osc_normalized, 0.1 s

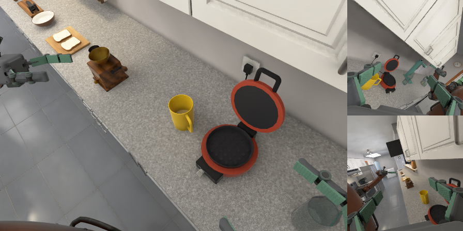R 239 -360 529, 81 58 -7, 58 -81 -3, 138. L 582 109 487, 5 -100 -7, -91 -8 41, 138. Camera 135 -278 882, 56 13 -82, 5 -99 -12

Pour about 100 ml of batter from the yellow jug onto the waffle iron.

[0.002, -0.002, -0.001, 0.000, 0.000, 0.000, -1.00, -0.002, -0.009, -0.008, 0.009, 0.004, 0.000, -1.00]
